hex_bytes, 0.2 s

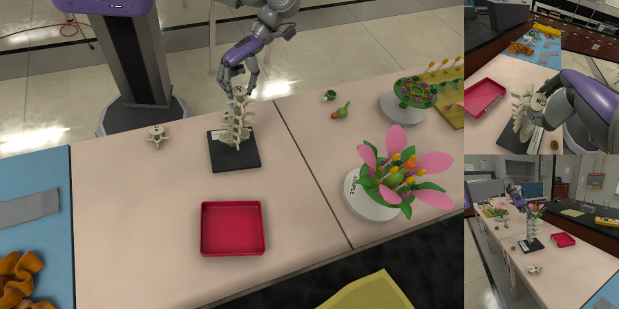R 43 500 490, 7 92 -40, -98 -1 -18, 34, tips 15 19 122, 24 69 123, 6 68 123, -8 29 72, -17 31 62. Base. Camera 1551, 5 86 51, 100 -6 0

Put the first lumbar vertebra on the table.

88E81C6B7800800800CCB8078247F58007F28008007F28008017F77E380280B7DF800800800
